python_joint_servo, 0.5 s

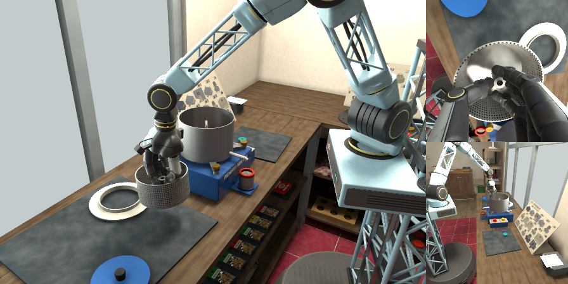R joints -44 34 -31 106 21 42 36, 684 209 184, 8 -4 -100, 83 -55 9, 19, tips 0 -18 174, 30 -2 174, 0 25 180, -30 -2 174. Torso joints 478. Base. Camera 375 1023 755, 17 -87 -46, -98 -20 1
arm.servo_j([-0.765, 0.598, -0.544, 1.849, 0.358, 0.728, 0.635])
arm.gripper.move(0.019)
arm.move_thumb(0.000, -0.018, 0.174)
arm.move_index(0.030, -0.002, 0.174)
arm.move_middle(0.000, 0.025, 0.180)
arm.move_ring(-0.030, -0.002, 0.174)
torso.move(0.478)
base.move(0.000, 0.000, 0.000)

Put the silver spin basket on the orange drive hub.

arm.servo_j([-0.780, 0.417, -0.654, 1.859, 0.245, 0.888, 0.623])
arm.gripper.move(0.005)
arm.move_thumb(0.000, -0.005, 0.169)
arm.move_middle(0.000, 0.004, 0.172)
